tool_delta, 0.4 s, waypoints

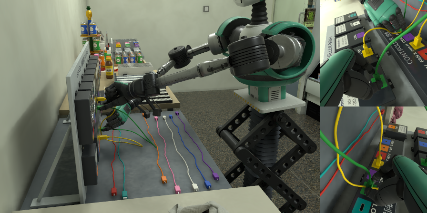R -237 499 1192, -85 51 -14, 17 1 -99, 2, tips 19 34 124, 16 58 126, 7 45 62, -10 43 56, -22 42 51. L -213 353 1048, -90 42 -12, 13 -2 -99, 2, tips 19 -36 124, 16 -59 126, 7 -45 62, -10 -43 56, -22 -42 50. Base. Camera 1336, 0 32 95, 100 1 0

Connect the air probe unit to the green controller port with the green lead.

R499494515501500499498t502536482i508464480m500500500r500500500l500500500 L497505505499500501498t501468484i507535481m500500500r500500500l501500500 B500500500
